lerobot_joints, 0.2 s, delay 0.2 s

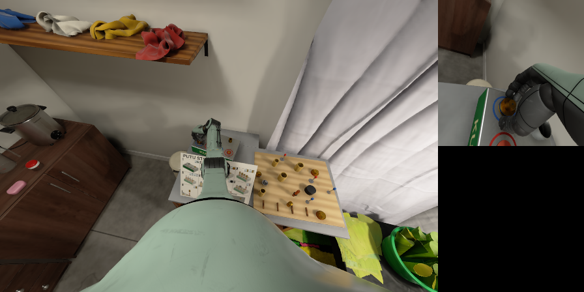R joints 1 42 40 32 -57 -56, 789 106 879, 0 1 -100, 73 68 1, 45, tips 19 24 148, 31 88 150, 8 88 150, -13 48 80. Torso joints 753. Base. Camera 104 30 1727, 60 -6 -80, -7 -100 2
{"j1.pos": 1.4, "j2.pos": 42.0, "j3.pos": 39.7, "j4.pos": 31.7, "j5.pos": -57.1, "j6.pos": -55.5, "grip.pos": 39, "thumb_x.pos": 19.2, "thumb_y.pos": 24.2, "thumb_z.pos": 148.3, "index_x.pos": 30.7, "index_y.pos": 87.6, "index_z.pos": 149.8, "middle_x.pos": 8.1, "middle_y.pos": 88.0, "middle_z.pos": 149.7, "ring_x.pos": -13.3, "ring_y.pos": 48.2, "ring_z.pos": 79.7, "t1.pos": 753.5, "forward.pos": 0.0, "left.pos": 0.0, "turn_left.pos": 0.0}

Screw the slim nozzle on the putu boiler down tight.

{"j1.pos": 1.3, "j2.pos": 41.2, "j3.pos": 41.2, "j4.pos": 30.9, "j5.pos": -57.2, "j6.pos": -54.0, "grip.pos": 32, "thumb_x.pos": 19.2, "thumb_y.pos": 28.1, "thumb_z.pos": 148.3, "index_x.pos": 30.8, "index_y.pos": 83.6, "index_z.pos": 149.8, "middle_x.pos": 8.1, "middle_y.pos": 83.0, "middle_z.pos": 149.7, "ring_x.pos": -13.3, "ring_y.pos": 48.3, "ring_z.pos": 79.3, "t1.pos": 753.4, "forward.pos": 0.0, "left.pos": 0.0, "turn_left.pos": 0.0}
